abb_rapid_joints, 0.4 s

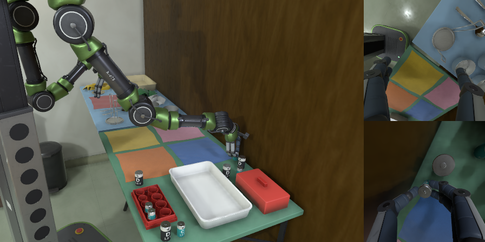R joints 35 27 57 44 -42 112, 658 -546 854, 28 -13 -95, -95 -15 -26, 18, tips 0 -18 145, 12 17 146, -12 18 147. L joints -6 -2 132 -10 -90 -168, 463 202 1026, 0 0 -100, 98 17 0, 126, tips 0 75 145, 12 -74 147, -12 -74 147. Torso joints 698. Base. Camera -408 -1111 1523, 70 60 -40, 66 -75 3
T_ROB_R: MoveAbsJ [34.5,27.0,56.9,44.1,-42.4,111.7], vmax, fine, tool0;
T_ROB_R: g_MoveTo 18.3;
T_ROB_R: Set_thumb [0.0,-17.8,144.7];
T_ROB_R: Set_index [11.5,17.3,146.1];
T_ROB_R: Set_middle [-11.5,18.0,146.5];
T_ROB_L: MoveAbsJ [-5.5,-2.4,131.5,-9.9,-90.0,-168.0], vmax, fine, tool0;
T_ROB_L: g_MoveTo 126.1;
T_ROB_L: Set_thumb [0.0,75.2,145.4];
T_ROB_L: Set_index [11.5,-74.1,146.5];
T_ROB_L: Set_middle [-11.5,-74.1,146.5];
Set_torso [698.2];
Set_base [0.0,0.0,0.0];

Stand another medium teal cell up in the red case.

T_ROB_R: MoveAbsJ [35.4,21.6,78.6,35.2,-55.2,125.2], vmax, fine, tool0;
T_ROB_R: g_MoveTo 2.8;
T_ROB_R: Set_thumb [0.0,-7.8,141.7];
T_ROB_R: Set_index [11.5,8.3,143.1];
T_ROB_R: Set_middle [-11.5,8.0,143.5];
Set_base [0.1,-0.2,0.0];
